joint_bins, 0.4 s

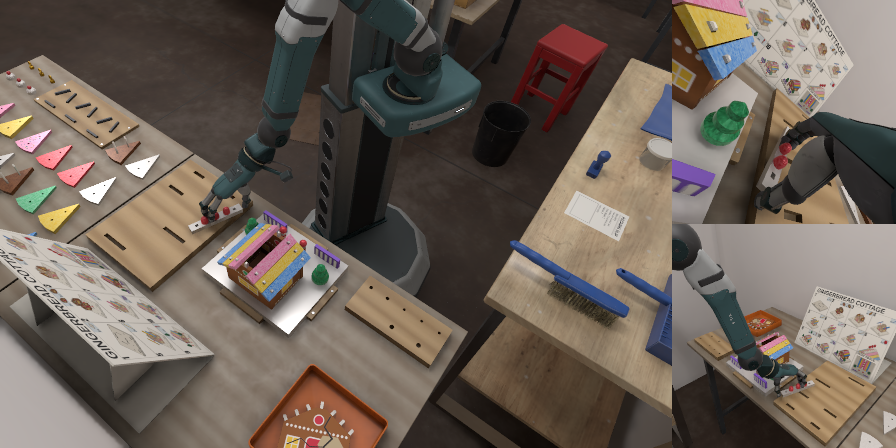R joints 91 42 123 -29 -6, 65 -525 41, -7 -14 -99, 8 -99 13, 78, tips 16 0 124, 21 94 126, 4 94 126. Torso joints 632. Base. Camera 788 -723 941, -49 36 -79, 52 85 7

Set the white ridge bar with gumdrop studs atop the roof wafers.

128 128 127 129 128 189 127 130 128 129 126 128 128 125 127 128 128 128 128
